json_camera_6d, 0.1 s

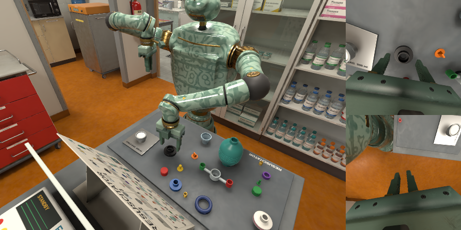R -124 -243 899, -2 80 61, -33 57 -76, 18. L -12 132 761, -2 79 61, 87 31 -38, 69. Base. Camera 625, 2 -79 -61
{"right": {"position": [-0.124, -0.243, 0.899], "rotation": [0.944, 0.216, -0.250, -0.329, 0.566, -0.756], "gripper": 0.018}, "left": {"position": [-0.012, 0.132, 0.761], "rotation": [0.486, -0.523, 0.700, 0.874, 0.309, -0.376], "gripper": 0.069}, "base": [0.000, 0.000, 0.000]}

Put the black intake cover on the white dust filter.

{"right": {"position": [-0.125, -0.243, 0.899], "rotation": [0.944, 0.216, -0.250, -0.330, 0.566, -0.756], "gripper": 0.018}, "left": {"position": [-0.012, 0.148, 0.772], "rotation": [0.493, -0.519, 0.698, 0.870, 0.307, -0.386], "gripper": 0.069}, "base": [0.000, 0.000, 0.000]}
